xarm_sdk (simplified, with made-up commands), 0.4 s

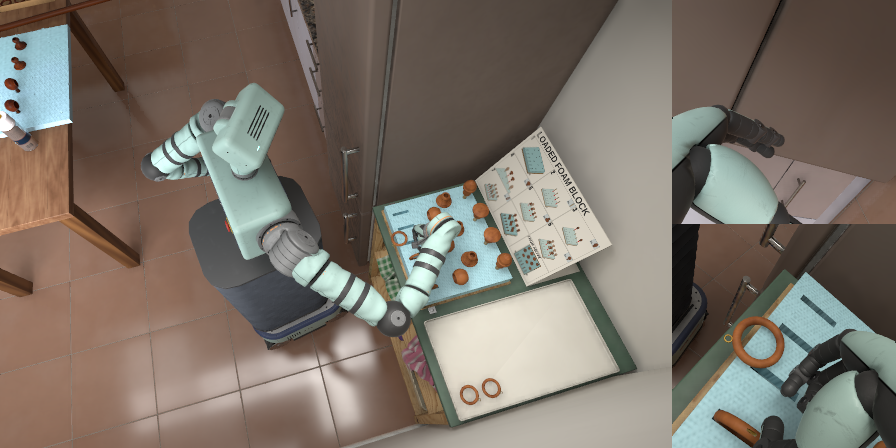R 424 -285 938, -19 -29 -94, 20 92 -33, 10, tips 15 23 90, 15 56 92, 6 36 62. L 83 384 692, 17 29 -94, -98 8 -16, 81, tips 13 10 103, 18 -89 104, 3 -90 105. Base. Camera 9 -649 2216, 15 39 -91, 90 -43 -3
right.set_servo_cartesian([423.9, -284.6, 938.3, -160.8, -6.9, 165.5])
right.set_gripper_position(110)
right.move_thumb(14.5, 23.1, 90.1)
right.move_index(14.8, 55.9, 91.6)
right.move_middle(5.6, 36.4, 62.0)
left.set_servo_cartesian([83.3, 384.3, 691.9, -170.6, 17.2, -91.6])
left.set_gripper_position(850)
left.move_thumb(12.8, 10.3, 103.3)
left.move_index(17.8, -89.0, 104.3)
left.move_middle(3.4, -89.5, 105.2)
base.move(0.0, 0.0, 0.0)

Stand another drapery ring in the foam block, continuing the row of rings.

right.set_servo_cartesian([405.9, -273.5, 940.9, -185.4, -5.4, 155.6])
right.set_gripper_position(118)
right.move_middle(5.7, 36.4, 62.1)
left.set_servo_cartesian([82.7, 383.5, 692.5, -170.5, 17.2, -91.5])
base.move(0.0, 0.1, 0.0)
